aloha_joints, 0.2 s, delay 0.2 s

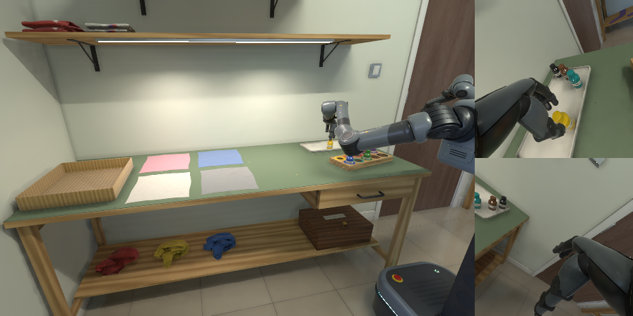R joints 29 61 -8 133 55 -100 48, 520 -249 205, 0 0 -100, 100 0 0, 96, tips 17 -13 122, 29 106 123, 6 107 125, -18 107 121. L joints 42 49 -21 88 70 -75 -13, 673 256 86, 0 -2 -100, -76 65 -1, 39, tips 17 -19 124, 26 -75 125, 6 -75 124, -13 -40 66. Torso joints 530. Base. Camera -601 1061 489, 92 -16 -36, -17 -98 -2
[0.732, 0.850, -0.364, 1.542, 1.219, -1.305, -0.233, 0.41, 0.017, -0.019, 0.124, 0.026, -0.075, 0.125, 0.006, -0.075, 0.124, -0.013, -0.040, 0.066, 0.513, 1.069, -0.135, 2.323, 0.967, -1.741, 0.841, 1.00, 0.017, -0.013, 0.122, 0.029, 0.106, 0.123, 0.006, 0.107, 0.125, -0.018, 0.107, 0.121, 0.530, 0.000, 0.000, 0.000]

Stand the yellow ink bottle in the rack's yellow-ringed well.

[0.717, 0.844, -0.369, 1.540, 1.209, -1.287, -0.241, 0.41, 0.017, -0.018, 0.124, 0.026, -0.074, 0.125, 0.006, -0.075, 0.124, -0.013, -0.040, 0.066, 0.513, 1.069, -0.135, 2.323, 0.967, -1.742, 0.842, 1.00, 0.017, -0.013, 0.122, 0.029, 0.106, 0.124, 0.006, 0.107, 0.125, -0.018, 0.107, 0.121, 0.530, 0.000, 0.000, 0.000]
